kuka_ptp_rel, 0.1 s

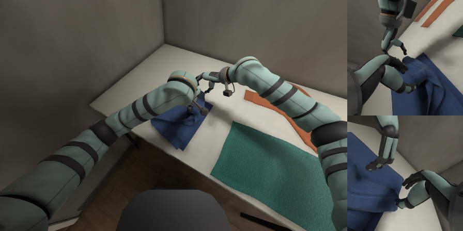R joints 63 55 -39 97 91 -59 11, 618 -136 838, 14 17 -98, 63 75 22, 40, tips 13 13 104, 18 65 105, 4 66 105. L joints 70 14 -43 105 64 -116 82, 515 -80 848, 4 -3 -100, -88 48 -5, 40, tips 13 -13 104, 18 -66 105, 3 -66 105. Torso joints 140. Base. Head 0 42. Camera 213 -2 1233, 54 0 -84, 0 -100 0

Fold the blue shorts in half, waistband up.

R: PTP_REL {A1 1.66, A2 -0.38, A3 -0.85, A4 -0.76, A5 0.38, A6 -1.73, A7 1.78}
L: PTP_REL {A1 0.16, A2 0.74, A3 0.72, A4 0.06, A5 1.14, A6 -0.24, A7 -0.72}
L: GRIP(39.6)
